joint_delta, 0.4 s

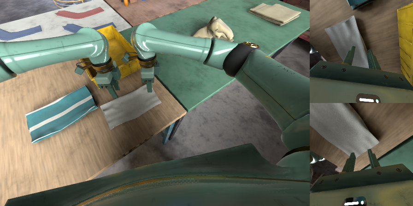R joints 81 18 -79 87 119 -121 31, 488 -59 860, -12 -2 -99, 97 -21 -11, 38. L joints 96 25 -99 90 125 -98 -9, 486 94 862, -16 -4 -99, 96 -22 -15, 37. Torso joints 272. Base. Camera 159 -14 1289, 48 -10 -87, -20 -98 0

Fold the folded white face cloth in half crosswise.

R512558467613473555700504 L482419531431474474363503
